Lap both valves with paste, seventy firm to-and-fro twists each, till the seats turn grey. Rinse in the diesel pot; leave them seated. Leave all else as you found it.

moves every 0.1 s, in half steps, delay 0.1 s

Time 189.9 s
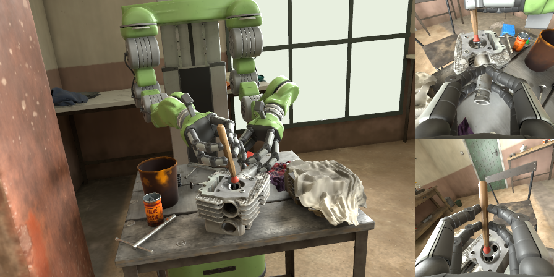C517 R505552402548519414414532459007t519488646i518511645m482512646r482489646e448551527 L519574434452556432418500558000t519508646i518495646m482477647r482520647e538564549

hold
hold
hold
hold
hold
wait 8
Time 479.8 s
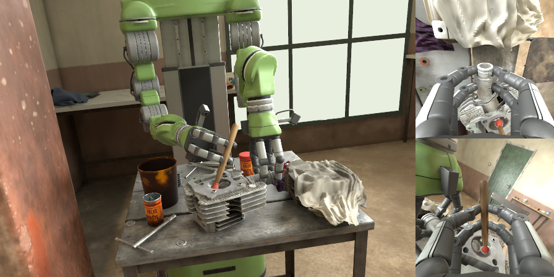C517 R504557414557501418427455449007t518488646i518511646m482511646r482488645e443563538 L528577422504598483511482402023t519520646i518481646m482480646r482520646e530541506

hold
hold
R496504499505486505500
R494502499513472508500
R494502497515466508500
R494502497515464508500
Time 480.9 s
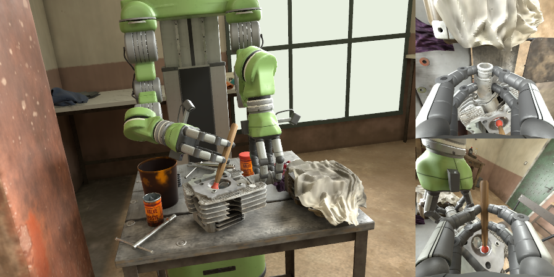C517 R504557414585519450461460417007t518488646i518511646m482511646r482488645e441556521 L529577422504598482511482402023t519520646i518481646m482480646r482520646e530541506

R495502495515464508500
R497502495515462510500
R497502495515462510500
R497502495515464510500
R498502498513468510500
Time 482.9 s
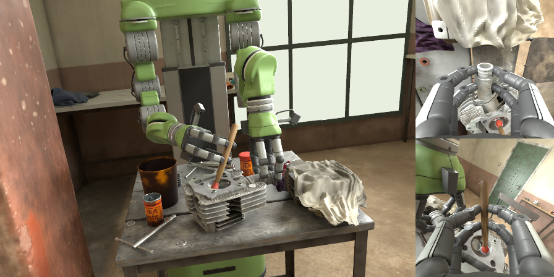C517 R504557414564505423432455441007t518488646i518511646m482511646r482488645e443563536 L528577422504598483511482402023t519520646i518481646m482480646r482520646e530541506

R496504499507480505500
R494502497513466508500
R494502497515464508500
R494502497517464508500
R494502497517464510500
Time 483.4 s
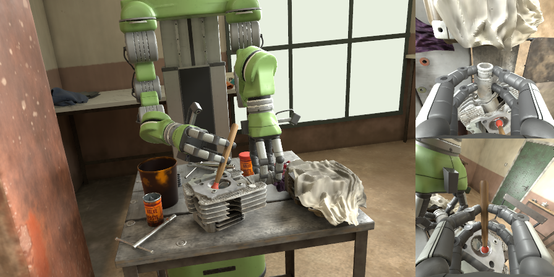C517 R504557414574511433443457430007t518488646i518511646m482511646r482488645e442561531 L528577422504598483511482402023t519520646i518481646m482480646r482520646e530541506

R494502497515464510500
R496502497515464510500
R496502497515462510500
R494502497515462508500
R497502495517464510500
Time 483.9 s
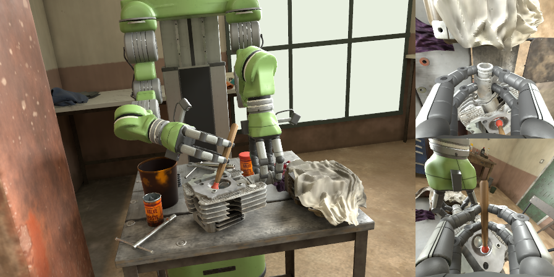C517 R504557414590525464474464411007t518488646i518511646m482511646r482488645e441552513 L529577422504598482511482402023t519520646i518481646m482480646r482520646e530541506

R497502495517464510500
R497502495515464510500
R496502497513468508500
R498504502504492503500t501525485
R499506506492520497500
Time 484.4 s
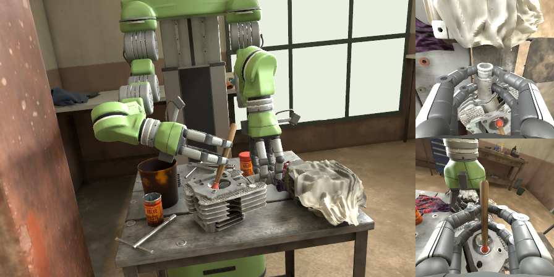C517 R504557413594534498506476403007t518488646i518511646m482511646r482488645e440535492 L528577422504598482511482402023t519520646i518481646m482480646r482520646e530541506

R499506510487534494500
R501506510485536494500
R501506508485538492500
R501506508485538492500
R501506506485536492500
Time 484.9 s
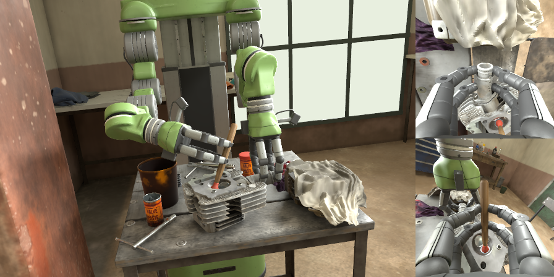C517 R504557414591527470479466408007t519489645i518512646m482511646r482488645e440549509 L528577422504598483511482402023t519520646i518481646m482480646r482520646e530541506

R501506506485536492500
R501506506485538490500
R503506506485538490500
R503506505485536492500
R501506504485536492500
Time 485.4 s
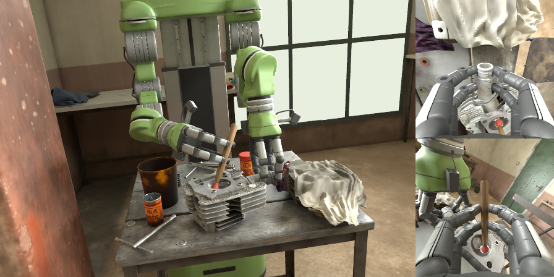C517 R504557414577514438448458426007t519489645i518512646m482511646r482488645e442560528 L528577422504598483511482402023t519520646i518481646m482480646r482520646e530541506

R501506504485538492500
R501506504485536492500
R501506504491522495500
hold
hold
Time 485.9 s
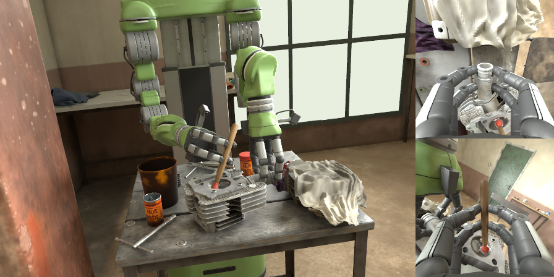C517 R504557414557501418427454449007t519489645i518512646m482511646r482488645e443563538 L528577422504598483511482402023t519520646i518481646m482480646r482520646e530541506

R496502499506486503500
R494502499513472506500
R494502497515466508500
R494502497515464510500
R494502499515462510500
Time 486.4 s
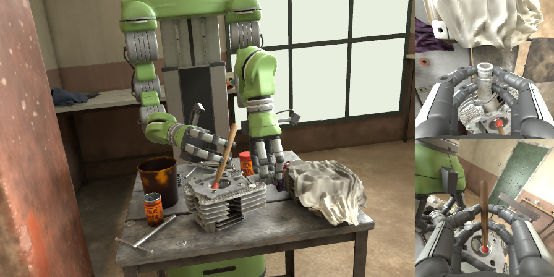C517 R504557414569508428438456436007t519489645i518512646m482511646r482488645e442562533 L529577422504598483511482402023t519520646i518481646m482480646r482520646e530541506

R496502497515462508500
R496502497517464508500
R496502497517464510500
R496502497515462510500
R497502495515462508500
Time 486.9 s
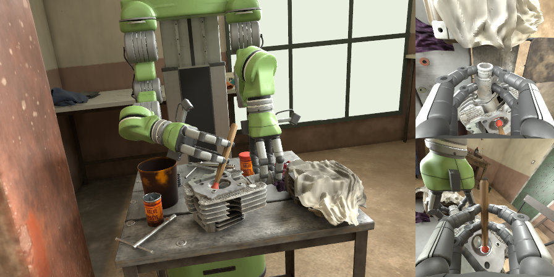C517 R504557414587522457467462414007t519489645i518512646m482511646r482488645e441555517 L529577422504598482511482402023t519520646i518481646m482480646r482520646e530541506

R497502495517464510500t499525486m500465478
R497502495517464510500
R497502495515464510500
R496502497513468508500
R498504502504492503500
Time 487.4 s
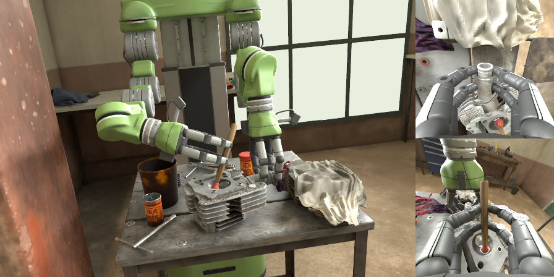C517 R504557413594532488497472404007t518488645i518512646m482511646r482488645e440539496 L528577422504598482511482402023t519520646i518481646m482480646r482520646e530541506

R499506506492520497500
R499506510487534494500
R499506510485536492500
R501506508485536492500
R501506506485536492500
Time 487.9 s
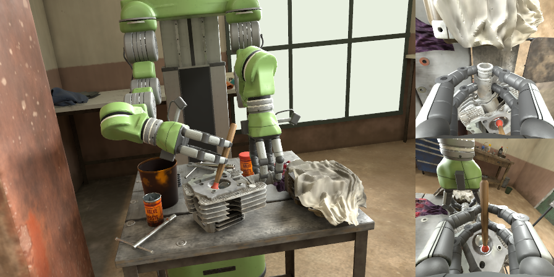C517 R504557414593529477486468406007t518489645i518512646m482511646r482488645e440546505 L528577422504598483511482402023t519520646i518481646m482480646r482520646e530541506

R501506506485538492500
R501506506485538492500
R501506506485538492500
R503506506485536490500
R503506506485536490500
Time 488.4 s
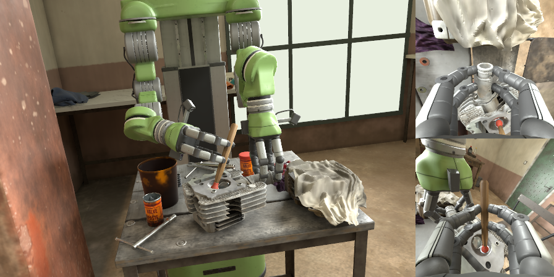C517 R504557414581517444454459421007t518489645i518512646m482511646r482488645e441558525 L528577422504598483511482402023t519520646i518481646m482480646r482520646e530541506

R501506504485538492500
R501506504485538492500
R501506504487532492500
R500504502496508497500
R496502499507482505500
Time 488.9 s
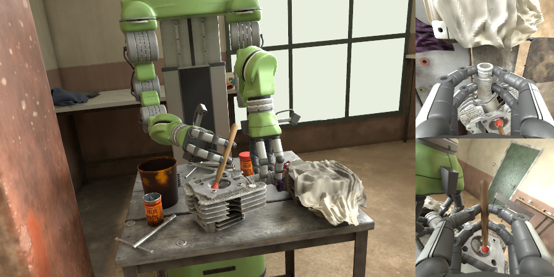C517 R504557414560502420429455446007t518489645i518512646m482511646r482488645e443563537 L528577422504598483511482402023t519520646i518481646m482480646r482520646e530541506

R494502497513468508500
R494502497515464508500e493478451
R494502497515462510500
R494502497515462510500
R494502497517464508500
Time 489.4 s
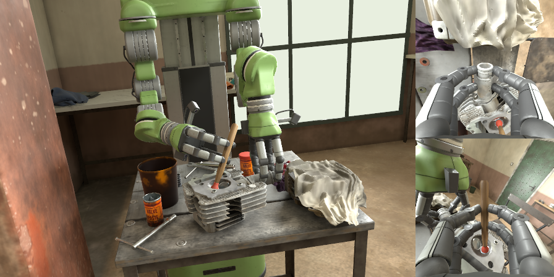C517 R504557414578514439449457426007t518489645i518512646m482511646r482488645e442559528 L529577422504598483511482402023t519520646i518481646m482480646r482520646e530541506

R496502497517464508500
R496502497515464510500
R496502497515462510500
R497502495515462510500
R497502495515464510500
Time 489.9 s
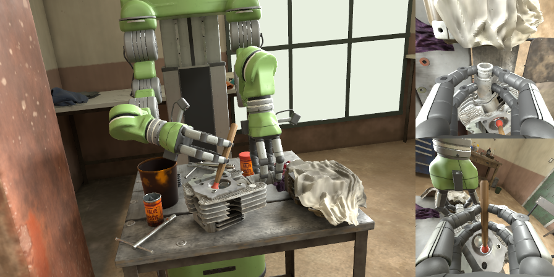C517 R504557414592527471480466408007t518488645i518512646m482511646r482488645e440549509 L529577422504598482511482402023t519520646i518481646m482480646r482520646e530541506

R497502495517464510500
R498502498513468510500
R498504502504494503500
R499504506492520497500
R499506510487534494500
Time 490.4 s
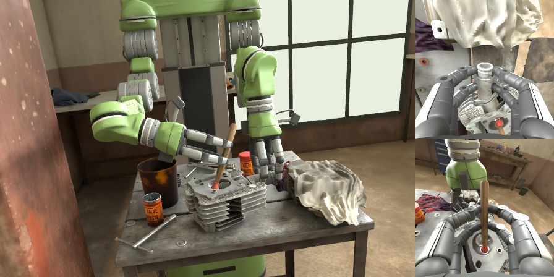C517 R504557413594534497505476403007t518489645i518512646m482511646r482488645e440536493 L529577422504598483511482402023t519520646i518481646m482480646r482520646e530541506

R499506508485536492500 Lt500488495
R501506508485536492500
R501506506485536492500
R501506506485538492500 Li500516495m500517494r500483494
R501506506485538492500
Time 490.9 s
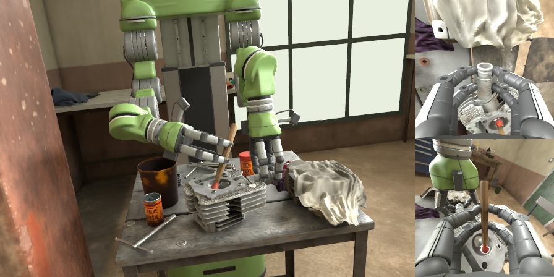C517 R504557414590525463473464411007t518489645i518512646m482511646r482488645e440551513 L528577422504598483511482402023t519519646i518481646m482480646r482520646e530541506

R501506506485536492500 Lt500487495i500517494m500518493r500482493
R501506506485536490500
R501506504485538490500
R503506505485538492500
R503506505485538492500
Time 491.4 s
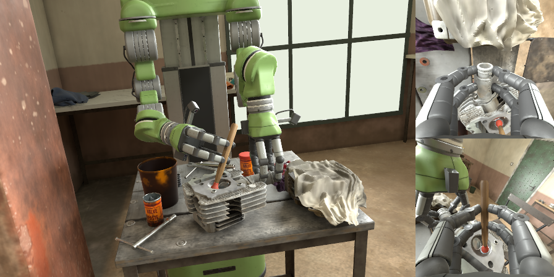C517 R504557414573511433443457430007t518489645i518512646m482511646r482488645e442560531 L528577422504598483511482402023t519519646i518481646m482480646r482520646e530541506

R501506504485536492500
R499506504491522495500
hold
R498504502
R498504502500502500500
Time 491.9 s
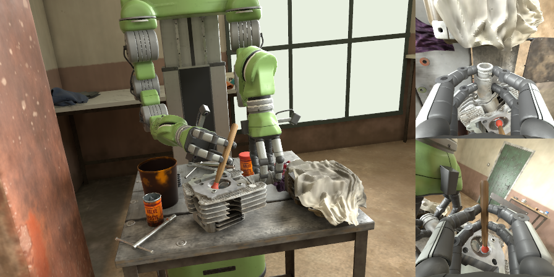C517 R504557414556500417427454450007t518489645i518512646m482511646r482488645e443562538 L528577422504598483511482402023t519519646i518481646m482480646r482520646e530541506

hold
hold
R498504500506486503500
R496502499513470508500
R494502497515464508500 Lt500488496i500516495r500483494
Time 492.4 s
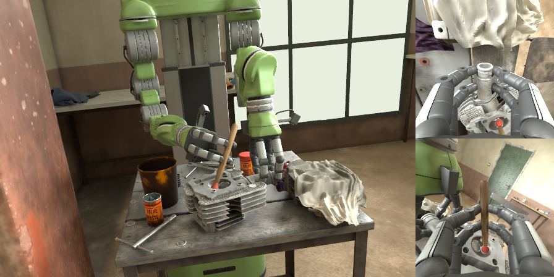C517 R504557414559502419429455447007t518488646i518511646m482511646r482488645e443563538 L528577422504598483511482402023t519519646i518481646m482480646r482520646e530541506

R494502497515464508500
R494502497515464510500
R494502497515462510500
R494502497517464508500 Lt500489496i500515495m500516494r500484494
R496502497517464510500t500524487m500465477r500535479
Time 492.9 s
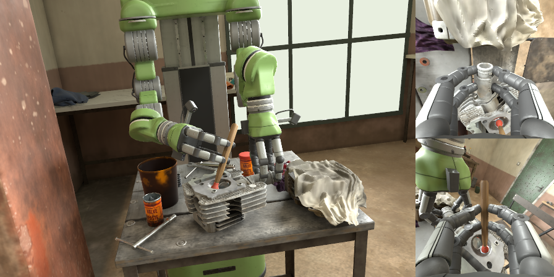C517 R504557414581516444454459421007t518489645i518512646m482511646r482488645e441558524 L529577422504598483511482402023t519519646i518481647m482480646r482520646e530541506

R496502497515464510500
R497502495515462510500
R497502495515462510500 Lt500490496i500514495m500515494r500485495
R497502495515464510500
R496502497517464510500
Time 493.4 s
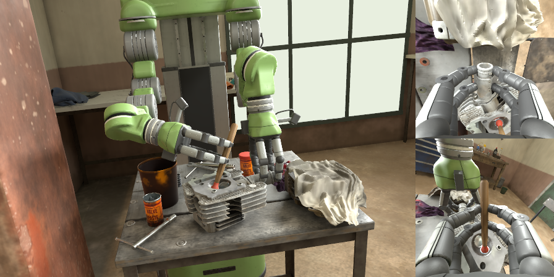C517 R504557414593529478487468406007t518488646i518511646m482511645r482488645e440546504 L529577422504598483511482402023t519520646i518481647m482480646r482520646e530541506

R496502497515468508500
R498504502504494503500
R499504506490520497500 Lt500488496i500515495m500516494r500484494
R499506510487534494500
R501506508487536492500 Lt500488495i500516494m500517493r500483493
